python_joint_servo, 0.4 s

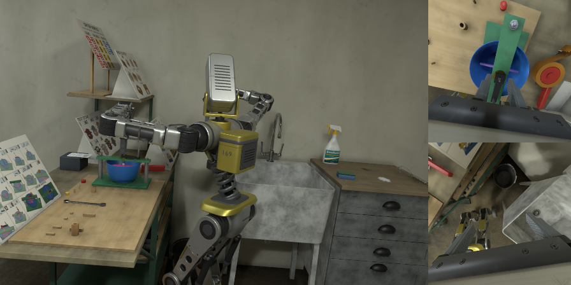R joints 3 115 22 116 -57 99 -147, 308 -349 298, 0 0 -100, 0 -100 0, 110. L joints 97 38 -87 94 -84 97 93, 471 166 180, 1 0 -100, 60 -80 0, 34. Torso joints 414. Base. Camera -757 1244 580, 54 -82 -20, -82 -56 9
right.servo_j([0.044, 2.002, 0.387, 2.026, -0.988, 1.733, -2.562])
right.gripper.move(0.110)
left.servo_j([1.701, 0.668, -1.518, 1.637, -1.465, 1.696, 1.620])
left.gripper.move(0.034)
torso.move(0.414)
base.move(0.000, 0.000, 0.000)

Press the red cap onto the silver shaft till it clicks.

left.servo_j([1.724, 0.662, -1.512, 1.369, -1.487, 1.743, 1.360])
